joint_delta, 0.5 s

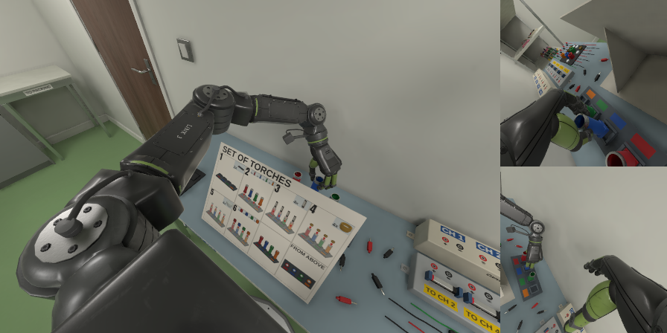R joints 112 32 -58 83 -91 101 -156, 488 -130 532, 0 -1 -100, 86 50 -1, 96, tips 15 -12 123, 21 106 124, 4 106 125, -13 107 122, -28 104 102. L joints 90 28 -107 65 136 -67 -87, 528 105 133, 2 0 -100, 33 94 0, 21, tips 14 -29 124, 24 -65 124, 6 -67 125, -10 -43 56, -22 -42 51. Torso joints 473. Base. Head 38 47. Camera 87 49 621, 54 42 -73, 62 -79 0

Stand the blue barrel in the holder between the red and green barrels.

R500500500499500500500500 L496506499504497512509485t502477492i498510497m500513495r500500500l501501501
